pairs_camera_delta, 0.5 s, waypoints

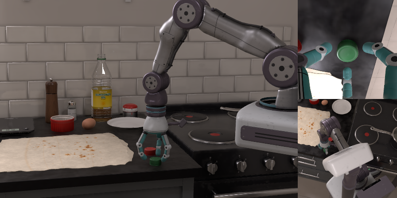R 20 172 1508, -1 98 20, -26 19 -95, 53, tips 0 -33 123, 29 16 123, -29 16 123. Camera 497, 2 -98 -20

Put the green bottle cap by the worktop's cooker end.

position x=+0 y=+12 z=+2 rotation rx=-0.1 ry=+0.2 rz=+0.3 grip=-17 thumb thumb_x=+0 thumb_y=+10 thumb_z=+0 index index_x=-7 index_y=-4 index_z=+0 middle middle_x=+7 middle_y=-4 middle_z=+0
